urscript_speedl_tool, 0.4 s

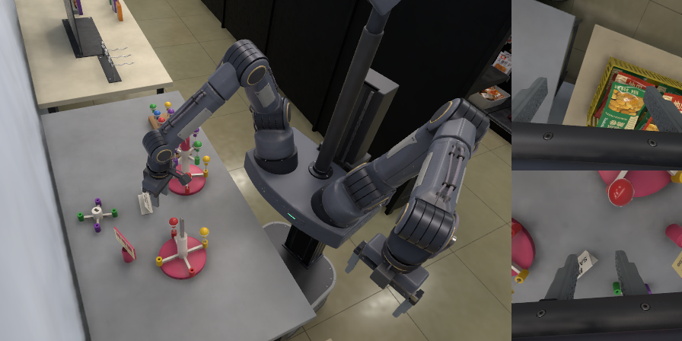R -175 914 721, -4 100 3, -36 1 -93, 41. L 333 674 342, 0 100 0, 68 0 -73, 110. Base. Camera 1068, 10 72 69, 99 -13 0

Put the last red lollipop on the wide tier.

speedl(in_tool([-0.187, -0.145, 0.002, -0.01, 0.03, 0.00]), a=5) # right
rq_move(159) # right
speedl(in_tool([0.000, -0.001, 0.000, 0.00, 0.00, 0.00]), a=5) # left
rq_move(0) # left
set_base([0.000, 0.000, 0.000])
